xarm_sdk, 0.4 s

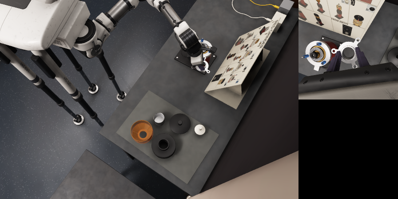R 769 129 195, 33 11 -94, 31 -95 0, 41. Base. Camera 834 -534 1324, -20 33 -92, 94 34 -8
arm.set_servo_cartesian([769.1, 128.6, 195.4, -179.8, -20.1, 17.7])
arm.set_gripper_position(320)
base.move(0.0, 0.0, 0.0)

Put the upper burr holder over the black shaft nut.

arm.set_servo_cartesian([747.5, 227.0, 214.6, -179.8, -21.6, 29.7])
arm.set_gripper_position(243)
base.move(-0.1, -0.1, 0.0)
